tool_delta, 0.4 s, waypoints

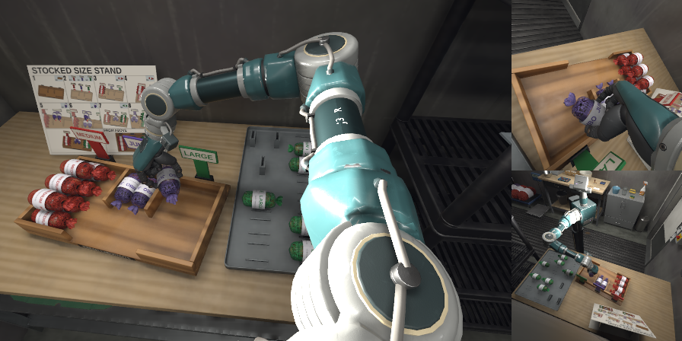R -231 503 418, 23 97 8, -90 24 -35, 33, tips 15 14 124, 15 78 125, 6 45 62, -10 42 56, -22 41 51. Base. Head -55 48. Camera 1472, 0 75 67, 100 0 0

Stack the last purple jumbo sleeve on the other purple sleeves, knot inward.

R436578471495510554485t501518497i502482497m500500500r500500501l501499501 B500500500 E500500
